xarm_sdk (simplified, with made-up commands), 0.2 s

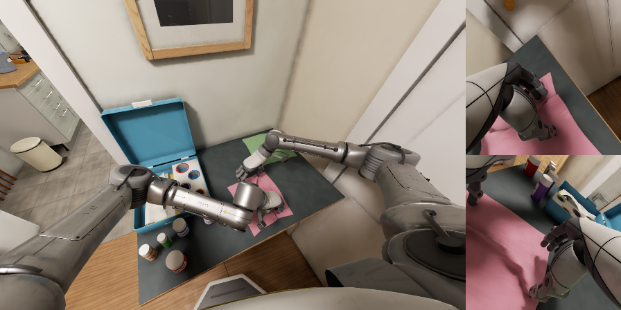R 548 -192 43, 0 1 -100, -22 98 1, 76, tips 11 5 134, 25 97 135, 7 97 135, -11 98 131. L 373 -224 27, 0 -1 -100, -21 98 -1, 59, tips 12 -13 134, 25 -88 136, 7 -88 135, -12 -89 131. Base. Head -12 46. Camera 135 -19 662, 68 -14 -72, -20 -98 0
right.set_servo_cartesian([548.4, -191.6, 43.3, 179.5, 0.3, -167.4])
right.set_gripper_position(626)
right.move_thumb(11.1, 4.7, 133.6)
right.move_index(24.9, 97.1, 134.9)
right.move_middle(6.7, 97.5, 135.1)
right.move_ring(-11.4, 98.3, 131.3)
left.set_servo_cartesian([372.9, -224.1, 27.5, -179.3, -0.1, -167.6])
left.set_gripper_position(480)
left.move_thumb(12.5, -13.4, 134.4)
left.move_index(24.8, -88.3, 135.5)
left.move_middle(6.9, -88.2, 135.3)
left.move_ring(-11.5, -88.9, 131.1)
base.move(0.0, 0.0, 0.0)
head.move(-11.6, 45.8)

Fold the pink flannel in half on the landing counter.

right.set_servo_cartesian([549.4, -200.8, 45.0, 179.4, 0.2, -167.4])
right.set_gripper_position(629)
right.move_thumb(10.8, 4.6, 133.5)
right.move_middle(6.8, 97.7, 135.1)
right.move_ring(-11.4, 98.2, 131.2)
left.set_servo_cartesian([372.1, -224.1, 24.9, -179.3, -0.1, -167.6])
left.set_gripper_position(482)
left.move_thumb(12.5, -13.5, 134.4)
left.move_middle(6.9, -88.3, 135.2)
left.move_ring(-11.5, -88.7, 131.1)
base.move(0.1, -0.1, 0.0)
